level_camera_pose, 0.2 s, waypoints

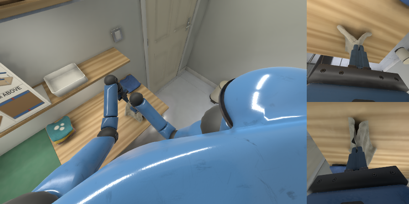R -112 693 326, -9 98 18, -62 9 -78, 3. L -210 691 406, 20 98 -3, 61 -10 78, 2. Base. Camera 856, 0 87 49, 100 0 0
R472673332491598518438509422003 L448673351520598497561490578002 B500500500

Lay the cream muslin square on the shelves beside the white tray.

R472669333492597522446514417000 L446669351522597503553486583000
